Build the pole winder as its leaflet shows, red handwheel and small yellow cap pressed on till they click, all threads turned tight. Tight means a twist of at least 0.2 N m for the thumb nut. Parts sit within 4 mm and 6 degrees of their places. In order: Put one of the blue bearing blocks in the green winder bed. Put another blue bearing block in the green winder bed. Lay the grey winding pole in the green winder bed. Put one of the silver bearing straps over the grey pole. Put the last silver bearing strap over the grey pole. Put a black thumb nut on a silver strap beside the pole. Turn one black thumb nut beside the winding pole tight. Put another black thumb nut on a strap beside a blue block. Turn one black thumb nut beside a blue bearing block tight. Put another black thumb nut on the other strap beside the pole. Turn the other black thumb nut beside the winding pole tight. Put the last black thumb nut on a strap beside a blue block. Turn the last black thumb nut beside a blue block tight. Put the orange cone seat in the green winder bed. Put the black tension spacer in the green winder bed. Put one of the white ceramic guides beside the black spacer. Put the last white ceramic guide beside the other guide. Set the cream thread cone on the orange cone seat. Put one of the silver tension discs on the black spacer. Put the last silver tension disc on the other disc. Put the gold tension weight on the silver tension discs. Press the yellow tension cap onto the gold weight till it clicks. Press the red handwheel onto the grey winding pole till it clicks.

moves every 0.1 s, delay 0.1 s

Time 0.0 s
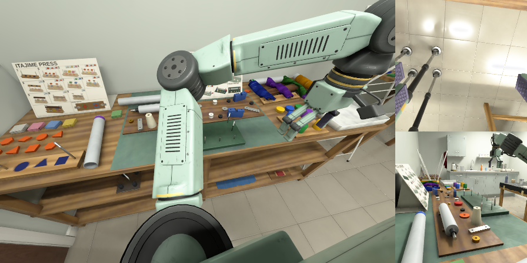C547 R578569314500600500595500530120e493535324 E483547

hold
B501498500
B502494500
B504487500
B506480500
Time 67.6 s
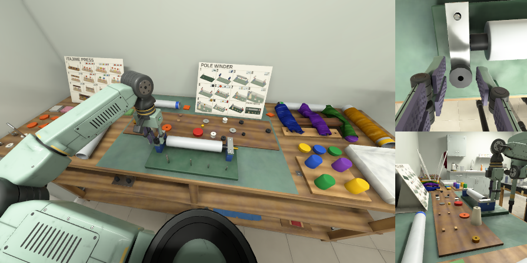C546 R457604342500600500599500490036e415562264 E502545

R500500500500442500500
R500500500500442500500
R500500500500442500500
R500500500500443500500
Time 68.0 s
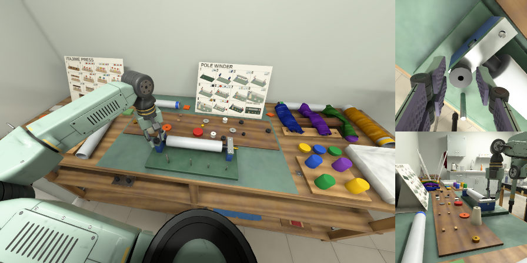C546 R457604342500600500575500566036e417554262 E502545

R500500500500442500500
R500499501501442500500
R500500501501443500500e503489497
R500500500500441499500e501496498
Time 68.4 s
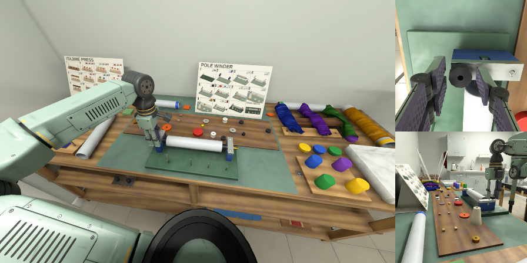C546 R457604342499600500512500599036e419547260 E502545

R500500500500442499500e498504499
R499500500500441500500e499503500
R500500500500442500500e500499500
R500500500500443500500e499502500
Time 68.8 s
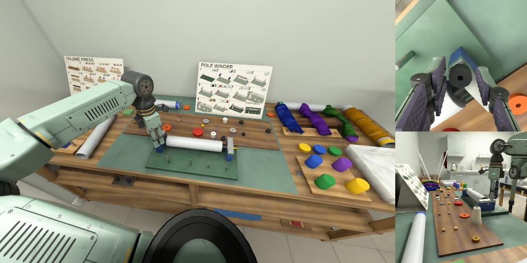C546 R457604342500600500427500568036e419547260 E502545

R500500500500443500500
R500500500500443500500e499502500
R500499500500442500500
R500500500500442500500e499503500
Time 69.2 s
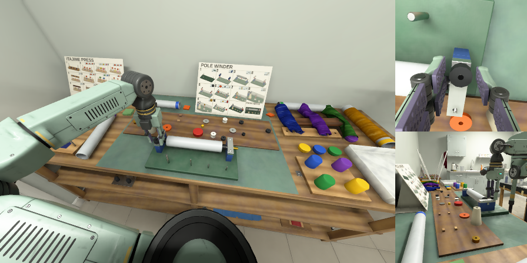C546 R457605342500600500400500491036e419546260 E502545

R500500500500442500500e499502499
R500501500500443500500e500500499
R500500500500443500500e499501499
R500500499500442500500
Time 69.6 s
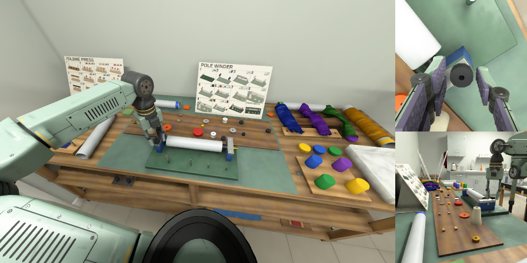C546 R457605342500600500439500421036e419546260 E502545

R500500500500446500464e499503500
R500500500500462500500e497508500
R500501500500480500500
R500500500500492500500
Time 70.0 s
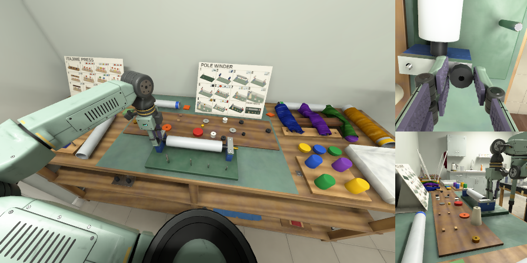C546 R457604342500600500499500400026e418548260 E502545

hold
hold
R500500501500523500500
R500500501500545500500
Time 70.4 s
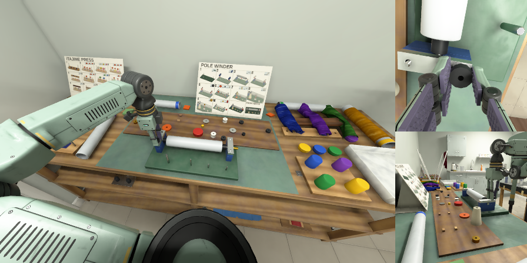C546 R457605342500600500502500400024e418547260 E502545

R500500501500557500500
R500500501500557500500
R500500501500557500500
R500500501500557500500
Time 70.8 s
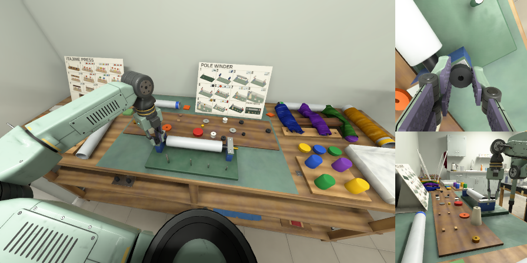C546 R457605342500600500430500429024e417553261 E502545

R500500501500556500500
R500500501500556500500e500501501
R500500501500558500500
R500500501500557500500e499504501
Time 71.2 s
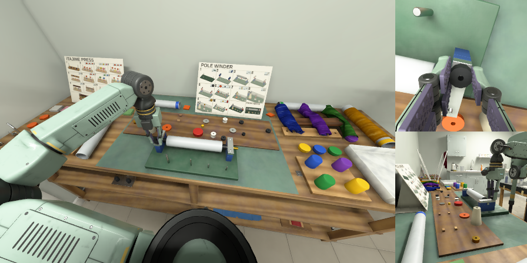C546 R457605342500600500400500501024e416558263 E502545

R500500500500558500500e500498499
R500500500500556500500
R500500500500556500500e500503501
R500500500500556500500e501496499
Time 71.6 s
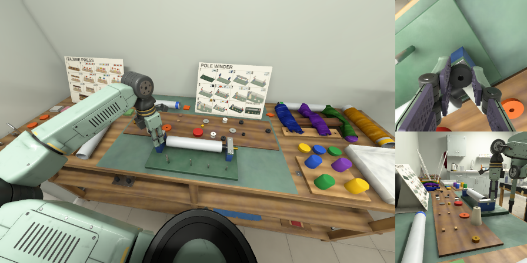C546 R457605342500600500433500575024e416558263 E502545

R500500500500556500500
R500500500500557500500e499503500
R500500500500556500500e501496500
R500500500500556500500
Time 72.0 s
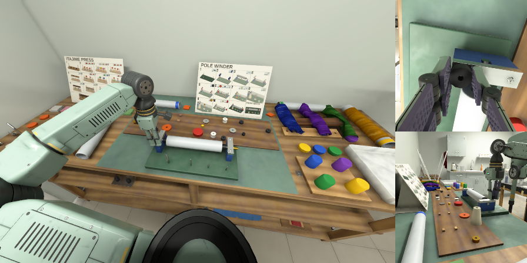C546 R457605342500600500508500600024e416559263 E502545

R500500500500556500500e499503500
R500500500500558500500e500497498
R500500500501557500500
R500500500501557500500
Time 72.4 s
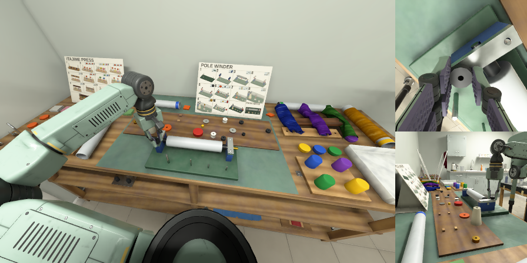C546 R457605342500600500570500571024e416558263 E502545

R500499500500556500500e500498499
R500499500500554500500e501494499
R500499500501543500500
R500499501501531500512
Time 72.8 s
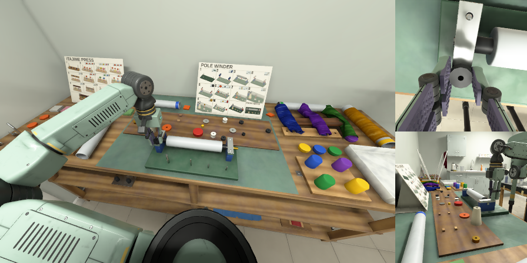C546 R457605342500600500600500490024e416558263 E502545

R500499501500517500500
R500499501500506500500
hold
hold
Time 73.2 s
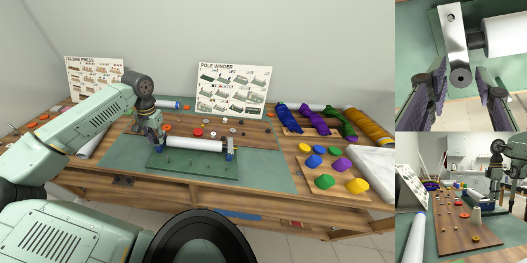C546 R457605342500600500595500469036e415560263 E502545

hold
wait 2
R500500500500477500500
R500500500500454500500
R500500500500443500500e503482495
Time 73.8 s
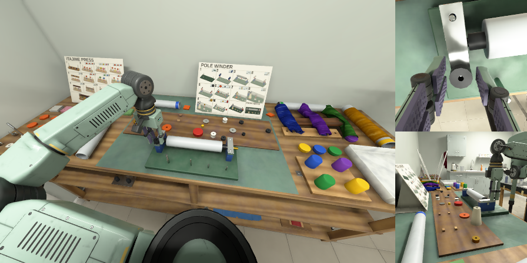C546 R457605342500600500598500480036e416560263 E502545

R500500500500442500500
R500500500500442500500
R500500500500441500500
R500500500501442500500
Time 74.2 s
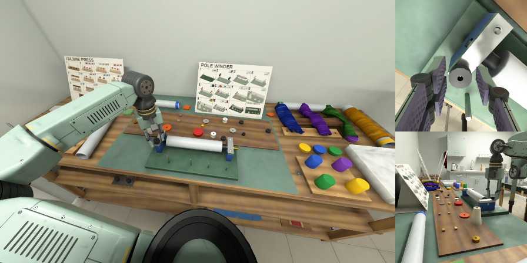C546 R457605342500600500587500550036e417552261 E502545

R500500500501442500500
R500500500500442499500e501495498
R500500500500442499500
R500500500500443500500e498504499
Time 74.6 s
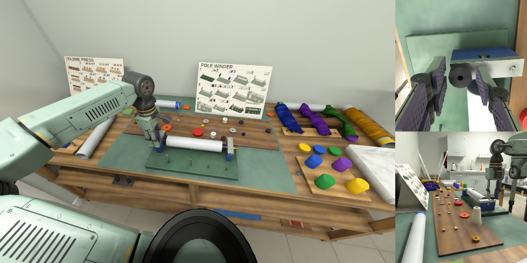C545 R457605342500600500511500599036e419547260 E502545

R500499500500442500500
R500500500500442499500e499503500
R499500500500442500500e500501500
R500500500500443500500e500500500
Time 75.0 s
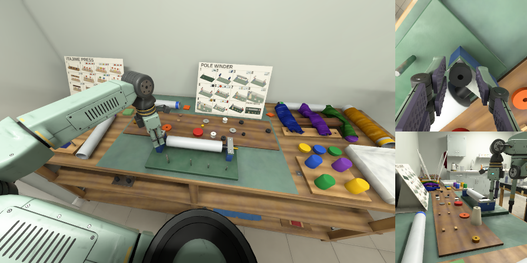C546 R457605342500600500434500575036e419546260 E502545

R500500500500442500500e500500500
R500500500500442500500e501496499
R499500500500443500500e499503500
R500500500500441500500e500500500
